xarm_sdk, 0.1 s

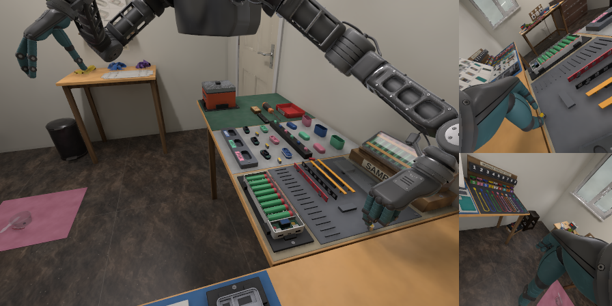R 529 -36 313, 0 0 -100, 100 0 0, 96, tips 15 -12 123, 21 106 124, 4 106 125, -13 107 122. L 180 722 36, 0 0 -100, -86 51 0, 9, tips 15 -30 125, 15 -64 125, 6 -43 74, -10 -40 66. Base. Camera 659 715 431, -61 -58 -53, -69 73 0
right.set_servo_cartesian([529.0, -35.9, 312.8, -180.0, 0.0, 90.0])
right.set_gripper_position(850)
right.move_thumb(14.9, -12.0, 123.1)
right.move_index(21.1, 105.6, 124.2)
right.move_middle(3.9, 106.3, 125.3)
right.move_ring(-12.5, 106.7, 121.6)
left.set_servo_cartesian([180.3, 721.8, 35.9, -179.9, 0.4, -120.9])
left.set_gripper_position(81)
left.move_thumb(15.0, -29.6, 124.6)
left.move_index(15.1, -64.4, 125.3)
left.move_middle(6.4, -43.1, 74.5)
left.move_ring(-10.0, -40.3, 65.7)
base.move(0.0, 0.0, 0.0)

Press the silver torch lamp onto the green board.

right.set_servo_cartesian([529.0, -36.0, 312.6, -180.0, 0.0, 90.0])
left.set_servo_cartesian([180.8, 721.4, 24.9, -179.8, 0.4, -120.8])
left.set_gripper_position(66)
left.move_thumb(15.1, -32.5, 124.6)
left.move_index(15.0, -62.5, 125.3)
left.move_middle(6.0, -43.1, 74.4)
left.move_ring(-9.9, -40.3, 65.8)
base.move(-0.1, -0.1, 0.0)
